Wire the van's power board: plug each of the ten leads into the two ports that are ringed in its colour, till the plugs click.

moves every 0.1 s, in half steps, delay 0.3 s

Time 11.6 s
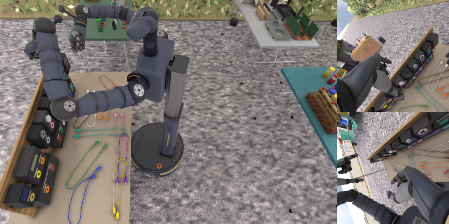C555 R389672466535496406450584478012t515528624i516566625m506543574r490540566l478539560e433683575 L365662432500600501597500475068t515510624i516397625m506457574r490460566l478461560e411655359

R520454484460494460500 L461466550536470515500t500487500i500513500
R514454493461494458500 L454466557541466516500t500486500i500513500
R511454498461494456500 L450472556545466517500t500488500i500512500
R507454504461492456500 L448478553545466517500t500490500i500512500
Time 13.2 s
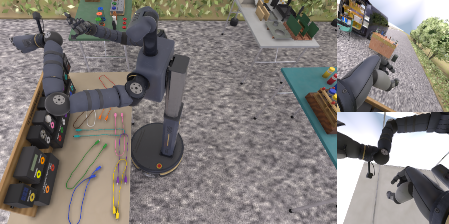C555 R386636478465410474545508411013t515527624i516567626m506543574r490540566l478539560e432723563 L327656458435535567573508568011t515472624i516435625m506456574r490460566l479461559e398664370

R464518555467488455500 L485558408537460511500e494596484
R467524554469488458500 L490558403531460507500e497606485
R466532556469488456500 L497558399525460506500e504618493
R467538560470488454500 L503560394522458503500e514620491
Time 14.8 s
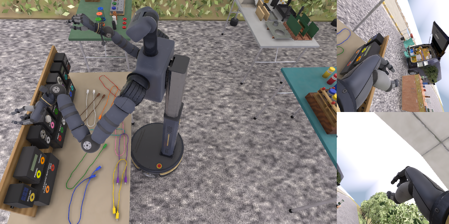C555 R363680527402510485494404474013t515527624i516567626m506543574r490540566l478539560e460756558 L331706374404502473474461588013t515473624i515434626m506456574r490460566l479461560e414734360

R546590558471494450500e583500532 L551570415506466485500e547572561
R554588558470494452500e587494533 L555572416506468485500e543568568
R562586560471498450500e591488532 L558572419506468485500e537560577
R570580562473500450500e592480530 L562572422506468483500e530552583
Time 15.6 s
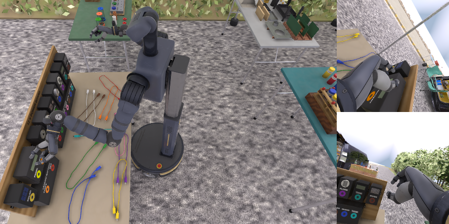C555 R384719551431561461431429511013t515527624i516567626m506543574r490540566l478539560e495756571 L356736335430522432429465561013t515473624i515434626m506456574r490460566l479461560e434763382

R501502502
hold
hold
hold
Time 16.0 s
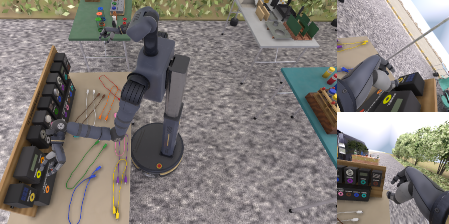C555 R394727558443569456418446521013t515527624i516567626m506543574r490540566l478539560e507752574 L365745327441529425420468551013t515473624i515434626m506456574r490460566l479461560e437767392

L500500502
L498500501
L498500501
hold
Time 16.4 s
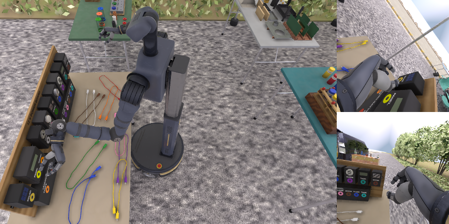C555 R394727558443570456418446520013t515527624i516567626m506543574r490540566l478539560e507752574 L365745327441530425420468551013t515473624i515434626m506456574r490460566l479461560e436767393

hold
R538518530492508480500 L533528475503488495500e505506524
R575534557483518459500 L566560448507476487500e517510523
R591532569481524452500 L584574442510472484500e527510506
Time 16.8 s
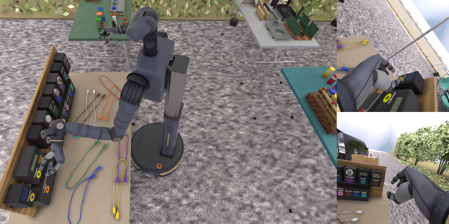C555 R394727558443570456418446520013t515527624i516567626m506543574r490540566l478539560e507752574 L364745328441530425420468551013t515473624i515434626m506456574r490460566l479461560e436767393

R589522568482528453500 L587572445510472484500e529508492
R577510564485528457500 L586576449512472482500e529508492
R564502558488528462500 L587576455514472483500e527508492
R549496546492524471500 L589576462514472485500e528506494
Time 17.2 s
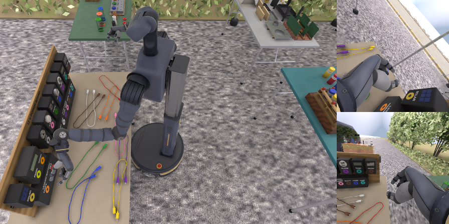C555 R409733569457578455411472536013t515527624i516567626m506543574r490540566l478539560e517747576 L378757318456538419411473536013t515473624i515434626m506456574r490460566l479461560e439769395

R535494533496518481500 L592576468514472485500e528506496
R520496519498512489500 L597576474516472485500e527506498
R510498509499506494500 L597576480518474486500e527506498
L595574488517474488500
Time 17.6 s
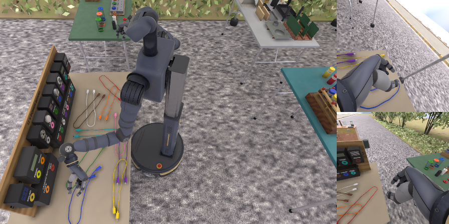C555 R421734580468584456416496554013t515527624i516567626m506543574r490540566l478539560e523741579 L398774309478550416403482515013t515473624i515434626m506456574r490460566l479461560e446770394

L594574494519474488500
L588570500519476488500
L579560504517480490500
L560546506512484493500
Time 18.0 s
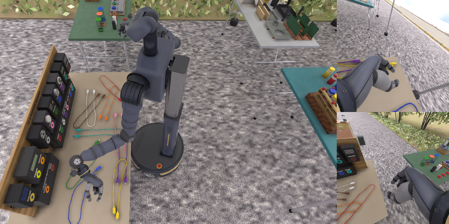C555 R424733582470585457418500557013t515527624i516567626m506543574r490540566l478539560e524739580 L420790305499561421401491494013t515473624i515434626m506456574r490460566l479461560e452771394

L544534506509488496500
L526520504507492497500
L512510501
L504502499
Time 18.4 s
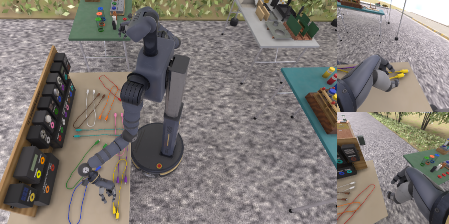C555 R424733582470585457418500557013t515527624i516567626m506543574r490540566l478539560e524739580 L435802306514569429402499480013t515473624i515434626m506456574r490460566l479461560e455772395

hold
hold
hold
hold
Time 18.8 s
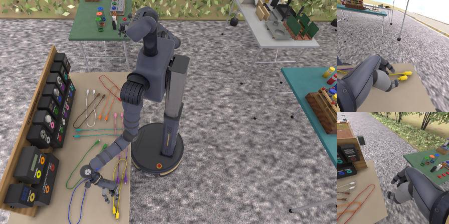C555 R424733582470585457418500557013t515527624i516567626m506543574r490540566l478539560e524739580 L438805307516571431403500477013t515473624i515434626m506456574r490460566l479461560e456772395

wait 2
L499500498
hold
L500500500
hold
L500502498
L503506486500498500500
L504512474
L504522464500498500500
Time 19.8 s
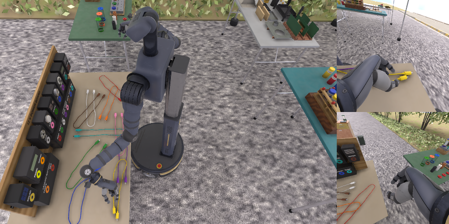C555 R424733582470585457418500557013t515527624i516567626m506543574r490540566l478539560e524739580 L438805307516571431403500477013t515473624i515434626m506456574r490460566l479461560e456772395

L505530462500498500500
L505532470500498500500e477492484
L502530484e479494495
L499522494
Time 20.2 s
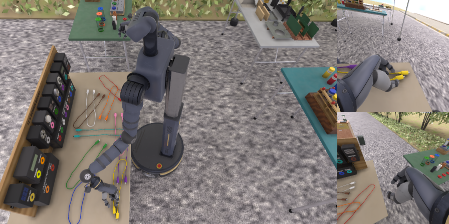C555 R424733582470585457418500557013t515527624i516567626m506543574r490540566l478539560e524739580 L439807302517571431403500476013t515473624i515434626m506456574r490460566l479461560e454771391

L500514498
L500508500
hold
Li499499500
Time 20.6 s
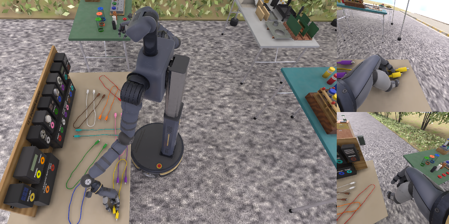C555 R423733582470585457418500557013t515527624i516567626m506543574r490540566l478539560e524739580 L439813298518570431403500475013t515473624i515434626m506456574r490460566l479461560e451770389

L500506500t500495500i499504500
Li500505500
Lt500495500i500506500
Lt499495500i500506500
Li500506500
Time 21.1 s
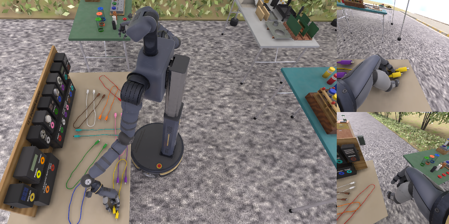C555 R424733582470585457418500557013t515527624i516567626m506543574r490540566l478539560e524739580 L439814298518570431403500475013t515473624i516434626m506456574r490460566l479461560e451770389

Lt499495500i501507500
Lt499496499i501506498
Lt500490496i502512495m500500498r500500498l500500498
Lt501484494i503517493m500500497r500500497
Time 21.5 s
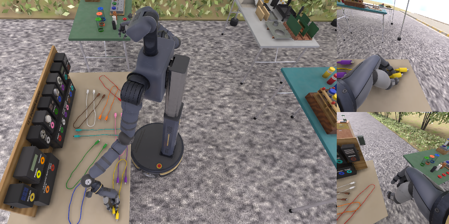C555 R424733582470585457418500557013t515527624i516567626m506543574r490540566l478539560e524739580 L439814298518570431403500475005t516468625i516439626m506456574r490460566l479461560e451770389

Lt501483494i503517493m500500497l501500497
Lt500482494m500500497r500500497
Lt500483494i502517493m500500497r500500497l501499497
Lm500500497
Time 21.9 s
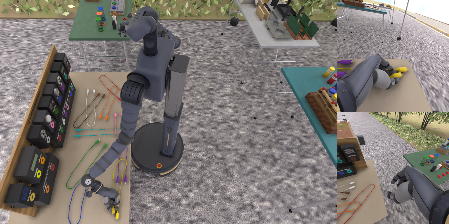C555 R424733582470585457418500557013t515527624i516567626m506543574r490540566l478539560e524739580 L439814298518570431403500475003t516467624i516442626m506456573r490460565l479461559e451770389

Lm500500497r500500497l500500498
Lm500500497l500500498
L500502500m500500497r500499497l500500498
L500492500
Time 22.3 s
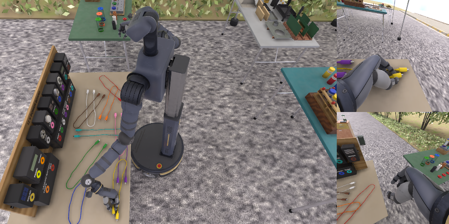C555 R424733582470585457418500557013t515527624i516567626m506543574r490540566l478539560e524739580 L439814298517570431403500475003t516467624i516443625m506456568r490460560l479460555e451770389

L500476502m500500497r500499498l500499498
L496448501500502500500t500488496i502512496
L491422502500506500500t500492498i501507498m500499498r499499499e497504514
L487408503500516500500l500499499e494506523
L483406504500524500500t501491498i502509497r499498499
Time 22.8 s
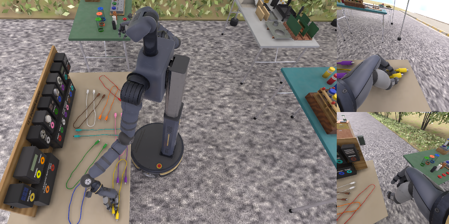C555 R424733582470585457418500557013t515527624i516567626m506543574r490540566l478539560e524739580 L439812298517571431403500475003t516467624i516442625m506456565r490459558l479460552e451770389

L476410505500528500500t501489497i502511496
L472416504500532500500t501487496i502513495
L468422505502534499500t501486495i502514495
L466428504502534499500t502484495i503515495e518500492
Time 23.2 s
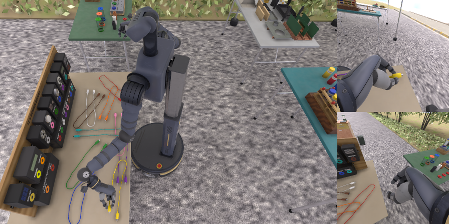C555 R424733582470585457418500557013t515527624i516567626m506543574r490540566l478539560e524739580 L436794298510571430401500486004t515467624i516442626m507455563r490458556l478458551e451771393

L462436503500534500500t502482494i503517494e517500488
L460442503500536500500t501488497i501512496m500500499
L458448504500536500500t501493498i500508497
L456454504500536500500
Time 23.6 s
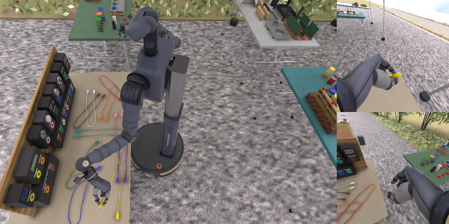C555 R424733582470585457418500557013t515527624i516567626m506543574r490540566l478539560e524739580 L429777299493572431400500510003t515467624i516442626m507455563r490457556l478458551e455772393

L454460503502538500500m500500501
L452464505502538500500e509496480
L450470504500536500500
L450476503500536498500
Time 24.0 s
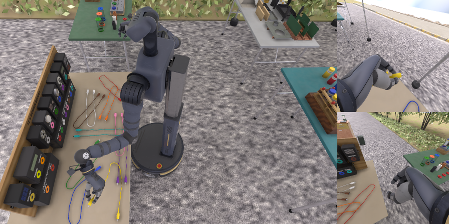C555 R424733582470585457418500557013t515527624i516567626m506543574r490540566l478539560e524739580 L421767300478572435405500532004t515467624i516442626m507455562r490457556l478458551e456771391

L448480502500538498500
L446486504502538500500
L444492503502538500500e507492479
L442496501500536500500e508492475
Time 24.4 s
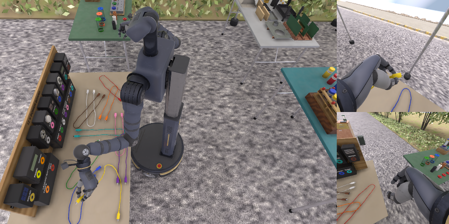C555 R424733582470585457418500557013t515527624i516567626m506543574r490540566l478539560e524739580 L408759301460573445420500559004t516467624i516442626m507455563r490457556l478458551e458770387

L440502500500536500500t501491497e505492479
L438506502500536500500t502489497i502510497e503492480
L436512501500536498500t502487496i502512496
L432518500500536498500t502486496i502514495m500500499
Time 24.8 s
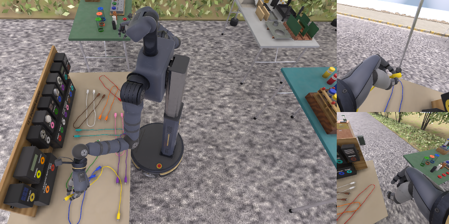C555 R424733582470585457418500557013t515527624i516567626m506543574r490540566l478539560e524739580 L396757302447574459439500579004t516467624i516442626m507455563r490457556l478458551e459769382

L428522499500536500500t502485495i502516494
R500500500 L427524497500534500500t502483494i503517493
L429524497502524500500e481486475
L431522498500514500500
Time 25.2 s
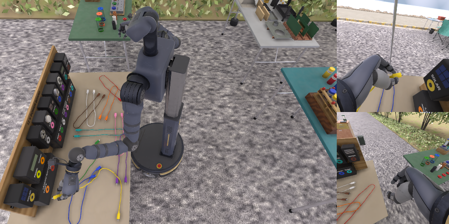C555 R424733582470585457418500557013t515527624i516567626m506543574r490540566l478539560e524739580 L381759303439575474462500592003t516466624i516442626m507455563r490457556l478458551e458767378

L443516497500508500500
L459508499
L476502498t502486496i501515495
L488500499t502491498i500509497
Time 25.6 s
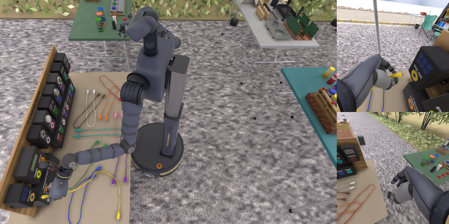C555 R424733582470585457418500557013t515527624i516567626m506543574r490540566l478539560e524739580 L368764303435575486479500598003t516466624i517442626m507455563r490457556l478458551e454764373

Lt502493498i500508498
Lt501493498m500500501
Lt500492498
hold
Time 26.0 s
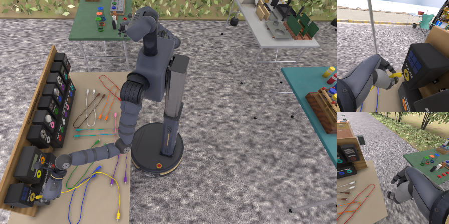C555 R424733582470585457418500557013t515527624i516567626m506543574r490540566l478539560e524739580 L359766302435575487481500598003t516466624i516442626m507455562r490457556l478458551e449763372

hold
L502498500500512498500
L500498500501522496500
L499498498500518498500
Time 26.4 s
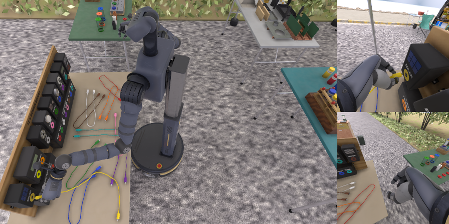C555 R424733582470585457418500557013t515527624i516567626m506543574r490540566l478539560e524739580 L359766302435575487481500598004t517467624i516441626m507455563r490457556l478458551e449763372

L495500497
L490500500
L485498501
L487500501500498498500
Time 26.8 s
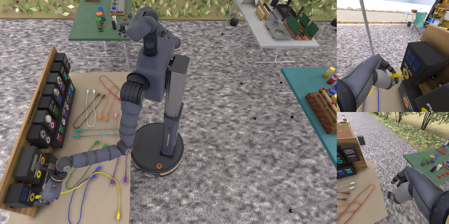C555 R424733582470585457418500557013t515527624i516567626m506543574r490540566l478539560e524739580 L359766303435576494491500600004t517467625i516441626m507455563r490457556l478458551e452762369

L490500500500496498500
hold
Lt501491497i501509497
L496500501t502489497i502511496
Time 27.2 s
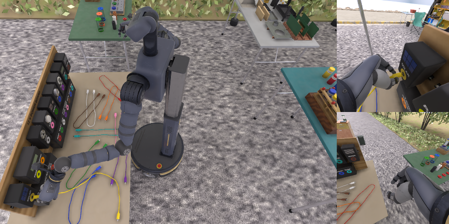C555 R423733582470585457418500557013t515527624i516567626m506543574r490540566l478539560e524739580 L357766303435576495491500600004t517467625i516441626m507455563r490457556l478458551e450761369

Lt502488496i502513495
Lt502486496i502514495
Lt502485495i502515495m500500499
Lt503476491i504523490m500501500
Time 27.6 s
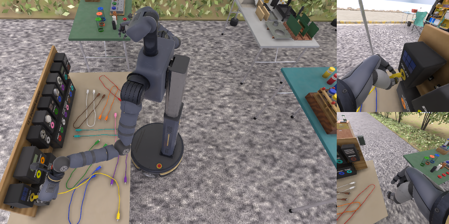C555 R424733582470585457418500557013t515527624i516567626m506543574r490540566l478539560e524739580 L356766302436576494490500600003t516467624i516441626m507455563r490457556l478458551e449761369

L496502501500498502500t504470487i506529486
L494502501500496502500i506530485
L491502502500494500500t504470486i505531484m500499500
L489502504500492500500
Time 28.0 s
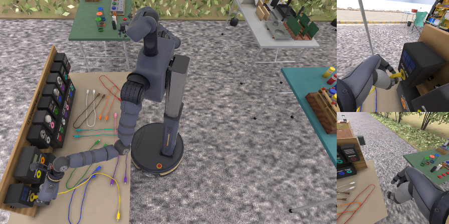C555 R424733582470585457418500557013t515527624i516567626m506543574r490540566l478539560e524739580 L356765303436576494490500600003t516466624i516442626m507455563r490457556l478458551e449761369

L487502503500492500500
L487502501500494500500
hold
hold
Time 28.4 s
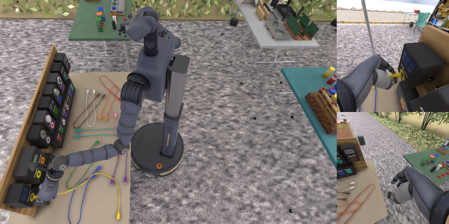C555 R424733582470585457418500557013t515527624i516567626m506543574r490540566l478539560e524739580 L356765303436576491486500599001t514465624i516442626m507455563r490457556l478458551e447762371

Lt508471487i506531485
hold
hold
L493502503t505481493i504521492
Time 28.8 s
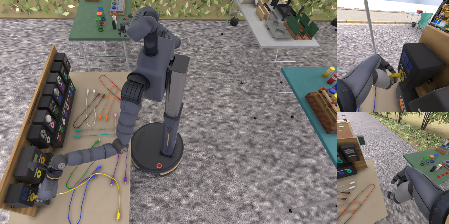C555 R424733582470585457418500557013t515527624i516567626m506543574r490540566l478539560e524739580 L355765302436576489483500599001t513464624i516442626m507455563r490457556l478458551e445762371

L498502501t501495499i501505499
L498500501500500500500t499501500i499499500
L498500501t499503500i496498499
L500500502t500504500i498498499
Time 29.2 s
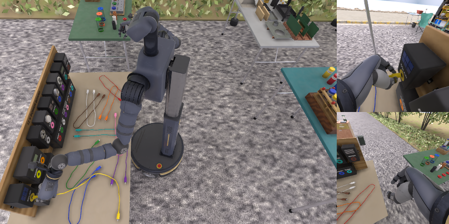C555 R424733582470585457418500557013t515527624i516567626m506543574r490540566l478539560e524739580 L356765303436576489483500599001t514464624i519441627m507455563r490457556l478458551e446762371

Lt501505500i499496499m500500501r500500501l500500501
Lt501506500i499493499m500501505r500503503l501502503
Lt501505500i499495499m500502507r500502506l501503504
Li500498500m500501505r500500504l500501503
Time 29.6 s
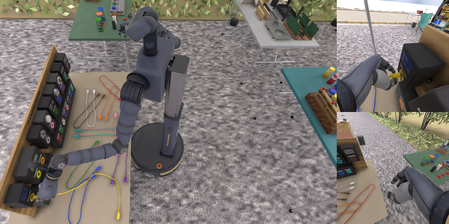C555 R424733582470585457418500557013t515527624i516567626m506543574r490540566l478539560e524739580 L355765303436576489483500599006t513467624i516438626m507455563r490457556l478458551e446762371

Lr500500503l500501502
Lm499500502r500500502l500500502
Lr500500502
Lm500500502r500500502l501500502
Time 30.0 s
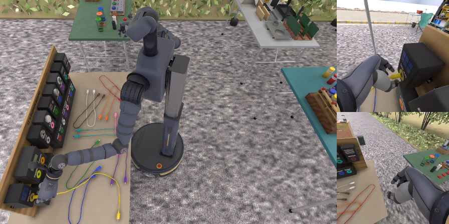C555 R424733582470585457418500557013t515527624i516567626m506543574r490540566l478539560e524739580 L355765303436576489483500599014t514473624i515432625m507456570r490459561l478460555e446762371

L502500500m500500502r500500502
Lm500500502r500500502l501500502
Lm500500502r500500502
Lm500500502l500500502
Lr500501501
L500500500500500502500
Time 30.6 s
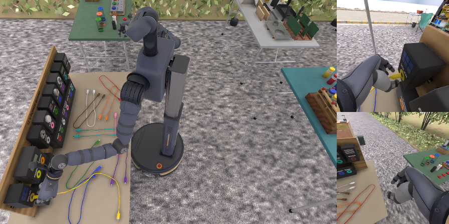C555 R424733582470585457418500557013t515527624i516567626m506543574r490540566l478539560e524739580 L356765303436576489483500599014t514473624i515432626m506457573r490459565l479461558e446762371

L500502500499502506500e511502498
L500506500500504508500
L502510500499504512500
L502508500499504514500
L502508500497504512500
L500504500
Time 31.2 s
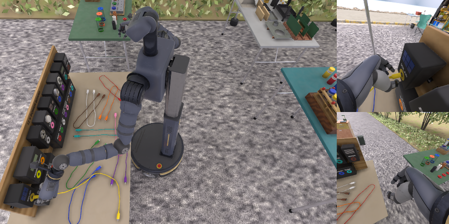C555 R424733582470585457418500557013t515527624i516567626m506543574r490540566l478539560e524739580 L356766303433574490484500599014t514473624i515433626m506457574r490460566l478461560e448762371

L500502500500502502500
hold
L500500500
Lt501496501i500505500
